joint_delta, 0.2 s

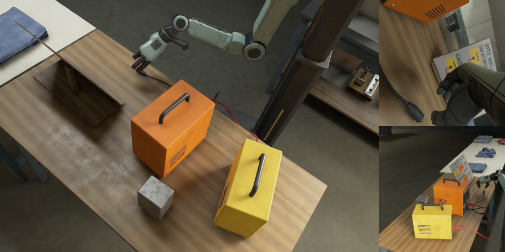R joints -17 0 106 32 -63 -82, 556 249 86, 54 6 -84, 7 99 12, 38, tips 20 28 148, 31 84 150, 8 85 150, -13 48 79. Torso joints 712. Base. Camera 49 1135 1118, 14 -55 -83, -91 -40 12

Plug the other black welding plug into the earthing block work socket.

R502486480495534494501t500500500i500501500m500500500r500500499 B500500500
